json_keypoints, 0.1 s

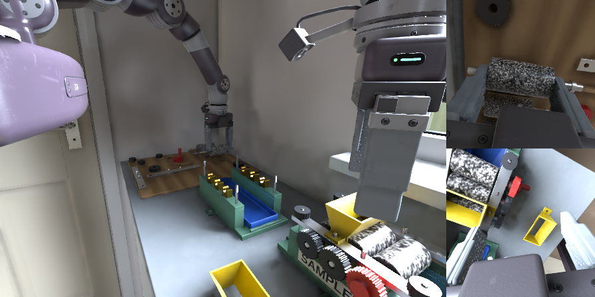R 402 -302 212, 0 0 -100, -81 -58 0, 94. L 543 311 75, 0 0 -100, -100 0 0, 75. Base. Camera 177 -414 304, 45 85 -28, 88 -47 0
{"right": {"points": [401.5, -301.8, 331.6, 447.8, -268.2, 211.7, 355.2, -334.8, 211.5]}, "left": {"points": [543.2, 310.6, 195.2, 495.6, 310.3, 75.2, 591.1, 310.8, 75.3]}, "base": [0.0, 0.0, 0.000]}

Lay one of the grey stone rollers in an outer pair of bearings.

{"right": {"points": [401.1, -302.5, 331.5, 447.4, -268.8, 211.7, 354.9, -335.4, 211.4]}, "left": {"points": [527.2, 268.2, 214.3, 484.7, 267.8, 94.4, 569.1, 268.2, 94.2]}, "base": [0.1, 0.1, 0.000]}
